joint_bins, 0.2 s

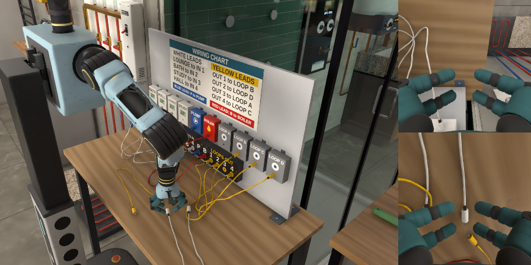R joints 17 70 -81 112 33 -50 -92, 220 -307 37, 0 -2 -100, -91 42 -1, 25, tips 19 -20 109, 19 21 109, -19 20 109, -19 -20 109. L joints 80 81 -112 119 70 -61 -46, 360 340 203, 4 0 -100, 0 100 0, 24, tips 19 20 109, 19 -20 109, -19 -20 109, -19 20 109. Torso joints 923. Base. Camera -268 -1089 884, 55 68 -49, 78 -62 1

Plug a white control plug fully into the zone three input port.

132 121 120 116 127 134 129 57 128 128 128 128 128 128 128 128 128 128 128 128 128 128 128 128 128 128 128 54 128 128 128 128 128 128 128 128 128 128 128 128 128 128 128 128
